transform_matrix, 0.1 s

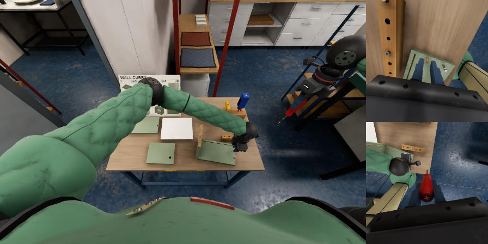R 513 -464 438, -1 1 -100, 35 -94 -1, 27. L 499 -326 55, 0 0 -100, -100 3 0, 18. Base. Head 0 54. Camera 135 -10 857, 58 0 -82, 0 -100 -1
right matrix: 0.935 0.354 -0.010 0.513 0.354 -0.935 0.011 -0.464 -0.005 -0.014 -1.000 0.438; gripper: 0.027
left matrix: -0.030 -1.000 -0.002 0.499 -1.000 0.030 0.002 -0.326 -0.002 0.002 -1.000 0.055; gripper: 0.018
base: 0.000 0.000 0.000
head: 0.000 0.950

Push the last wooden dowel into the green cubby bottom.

right matrix: 0.935 0.354 -0.010 0.512 0.354 -0.935 0.010 -0.464 -0.006 -0.013 -1.000 0.439; gripper: 0.000
left matrix: -0.030 -1.000 -0.002 0.508 -1.000 0.030 0.001 -0.326 -0.001 0.002 -1.000 0.059
